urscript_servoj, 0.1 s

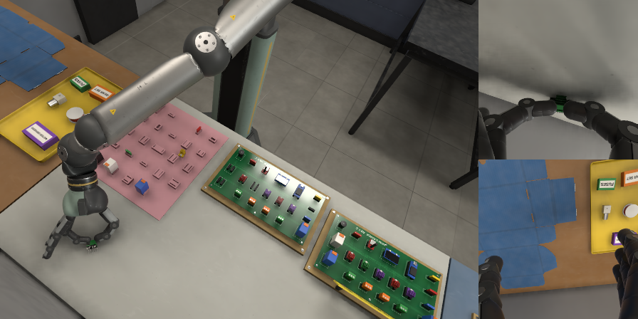R joints -34 136 23 90 -69 37 31, 536 -449 333, 0 0 -100, 0 100 0, 126, tips 0 -75 145, 23 74 147, 0 74 147, -23 74 147. L joints 64 -3 -76 22 -35 -54 46, 783 157 6, 49 43 -76, -75 66 -11, 6, tips 0 14 129, 23 -93 137, 0 -9 130, -23 -88 140. Torso joints 781. Base. Camera 795 484 728, -51 -21 -84, -56 82 13
servoj([-0.5890, 2.3787, 0.4077, 1.5755, -1.2041, 0.6423, 0.5333]) # right
rq_move(0) # right
set_thumb([0.000, -0.075, 0.145]) # right
set_index([0.023, 0.074, 0.147]) # right
set_middle([0.000, 0.074, 0.147]) # right
set_ring([-0.023, 0.074, 0.147]) # right
servoj([1.1128, -0.0577, -1.3286, 0.3806, -0.6063, -0.9375, 0.8036]) # left
rq_move(243) # left
set_thumb([0.000, 0.014, 0.129]) # left
set_index([0.023, -0.093, 0.137]) # left
set_middle([0.000, -0.009, 0.130]) # left
set_ring([-0.023, -0.088, 0.140]) # left
set_torso([0.781])
set_base([0.000, 0.000, 0.0000])

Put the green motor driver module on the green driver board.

servoj([1.1164, -0.0459, -1.3278, 0.4070, -0.6323, -0.9535, 0.8223]) # left
rq_move(255) # left
set_thumb([0.000, 0.006, 0.125]) # left
set_index([0.023, -0.087, 0.141]) # left
set_middle([0.000, 0.002, 0.124]) # left
set_ring([-0.023, -0.084, 0.142]) # left
set_base([0.000, 0.000, -0.0002])
